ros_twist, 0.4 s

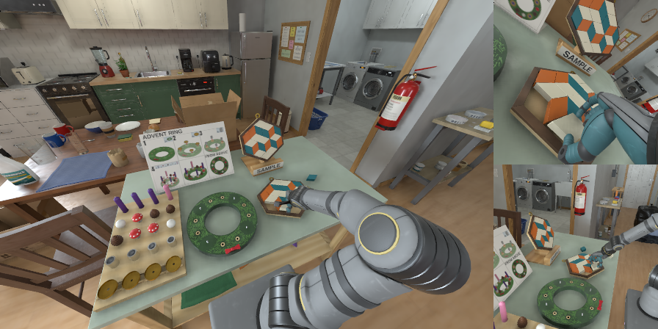R 372 -214 845, 2 3 -100, 86 -51 1, 21, tips 14 15 91, 14 61 92, 6 37 55. Base. Camera 18 126 1450, 72 -29 -63, -38 -93 0

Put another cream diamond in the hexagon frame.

twist: {linear: {x: 0.014, y: -0.005, z: -0.020}, angular: {x: 0.00, y: 0.00, z: -0.02}}
gripper: {position: 0.006}
thumb: {thumb_x: 0.000, thumb_y: 0.000, thumb_z: 0.000}
index: {index_x: 0.000, index_y: 0.000, index_z: 0.000}
middle: {middle_x: 0.000, middle_y: 0.000, middle_z: 0.000}
cmd_vel: {linear: {x: 0.000, y: 0.000}, angular: {z: 0.000}}
